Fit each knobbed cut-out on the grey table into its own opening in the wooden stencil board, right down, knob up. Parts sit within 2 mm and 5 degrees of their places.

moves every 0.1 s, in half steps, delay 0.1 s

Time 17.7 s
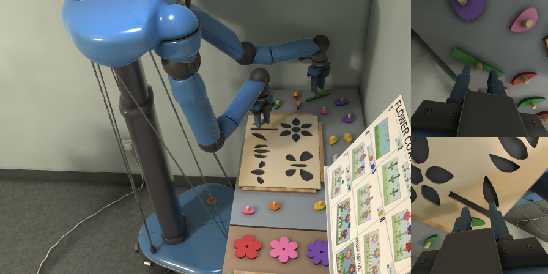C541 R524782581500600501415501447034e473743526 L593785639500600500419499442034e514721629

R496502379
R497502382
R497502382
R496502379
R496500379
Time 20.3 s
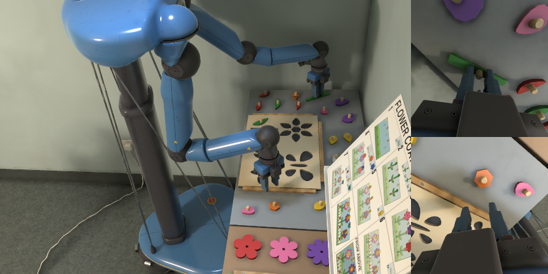C541 R522780497500600500415500447034e447743518 L593792639500600500418500443022e514721629

hold
hold
hold
hold
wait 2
L500478500
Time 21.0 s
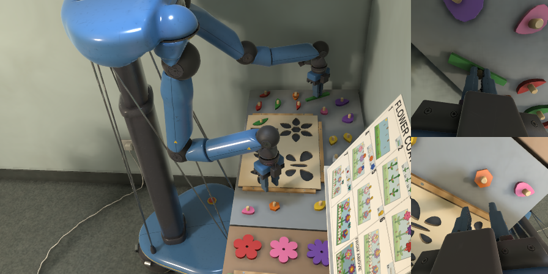C541 R522780497500600500415500447034e447743518 L593792639500600500418500443010e514721629

L498456500500498500500
L489454492500488500500
L477464483500476500500
L462474473500458502500
L452484463500444502500
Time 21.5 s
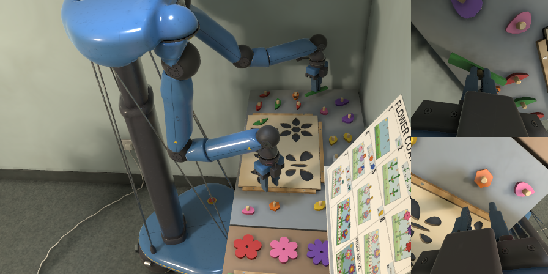C541 R522780497500600500415500447034e447743518 L589782636501600500427500432010e510724628

L446494460500438500500
L444500459500436500500
L444500459500436502500
L444500459498438502500
L444502459498438500500
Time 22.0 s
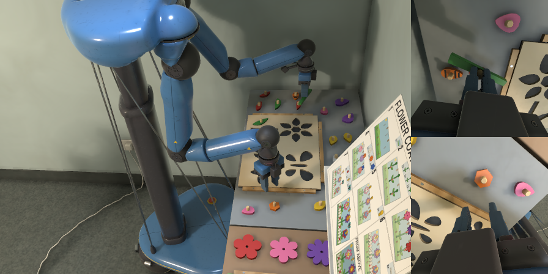C541 R522780497500600500415500447034e447743518 L574781625500600500478500402010e496734623

L444502459500436502500
L446500460500436502500
L446500460500438500500
L444500459500438500500
L444500459498436500500
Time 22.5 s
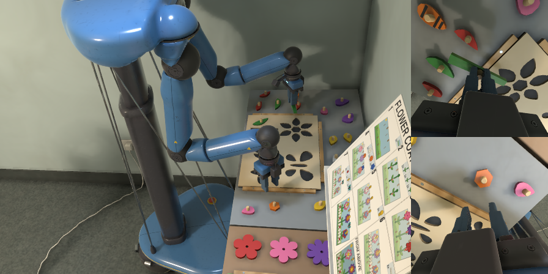C541 R522780497500600500415500447034e447743518 L559781614501600501538500407010e482740619

L446500460498436500500
L446500460500436502500
L444500459500436502500
L444500459500438500500
L446500460500438500500
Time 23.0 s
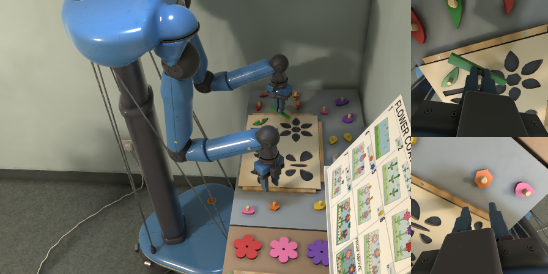C541 R522780497500600500415500447034e447743518 L543781602500600501584500447010e469743618

L446500460498436500500
L446500460498436500500
L448502460500440502500
L459506470500452502500
L473514481498468500500
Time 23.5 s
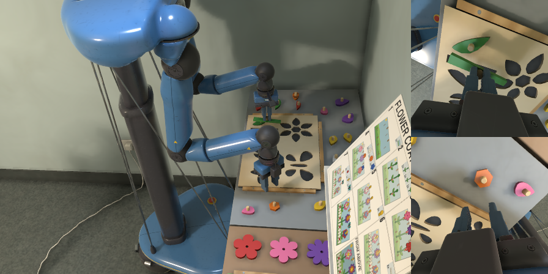C541 R522780497500600500415500447034e447743518 L529782591500600501600500502010e458744619

L488524490498484500500
L496530497
L500520500
L500506500
hold
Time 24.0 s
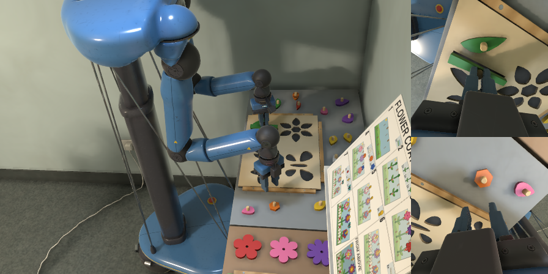C541 R522780497500600500415500447034e447743518 L526787590500600500599500513010e454745620

hold
L500506500
L500514498
L500514498
L500508500
L500508500
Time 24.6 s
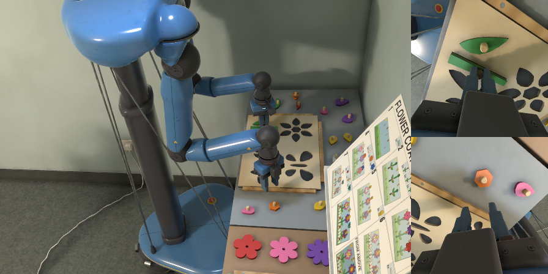C541 R522780497500600500415500447034e447743518 L526790589500600500599500513010e454745620

L500510500
hold
hold
L500502502500500500510
hold
hold
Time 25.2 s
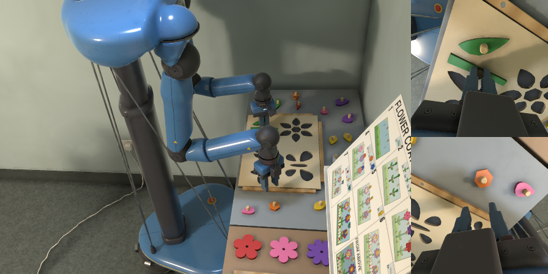C541 R522780497500600500415500447034e447743518 L527791589500600500599500513011e454745620

hold
hold
hold
L500476498
L500456500500502500514
L509458508500512500500
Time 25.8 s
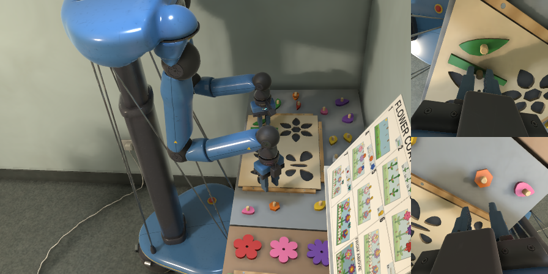C541 R522780497500600500415500447034e447743518 L526789589500600500599500513020e454745620

L519468516500524500500
L533482529500540500500
L544494539502554500500
L549500542502560500500
L549500542500562500500
